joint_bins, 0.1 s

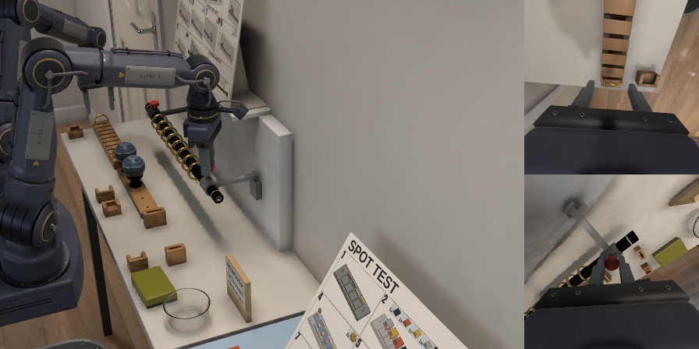R joints -49 24 -54 85 0 78 -148, 464 -219 199, 2 0 -100, -56 -83 -1, 24. L joints 12 15 -34 92 -6 61 49, 354 511 82, 0 0 -100, -100 -2 0, 62. Torso joints 406. Base. Camera 32 -1609 954, 33 82 -47, 92 -38 -2

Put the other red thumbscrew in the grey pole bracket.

129 128 128 129 128 127 128 0 128 128 128 128 128 128 128 143 128 128 128 128
